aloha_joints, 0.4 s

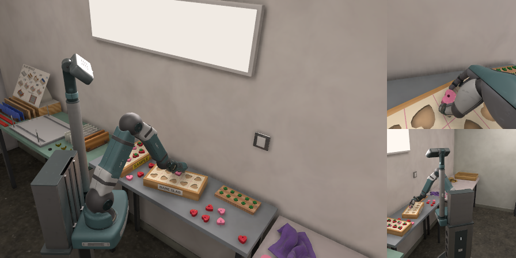R joints -50 27 124 -19 48, 393 448 68, -13 54 -83, 97 23 0, 26, tips 15 19 124, 15 74 126, 6 45 64. Torso joints 594. Camera 366 -966 1081, 6 89 -46, 100 -4 6
[-0.868, 0.463, 2.171, -0.338, 0.839, 0.27, 0.015, 0.019, 0.124, 0.015, 0.074, 0.126, 0.006, 0.045, 0.064, 0.594]

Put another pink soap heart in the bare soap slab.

[-0.768, 0.356, 2.203, -0.263, 0.840, 0.34, 0.015, 0.014, 0.124, 0.015, 0.079, 0.126, 0.006, 0.044, 0.073, 0.594]
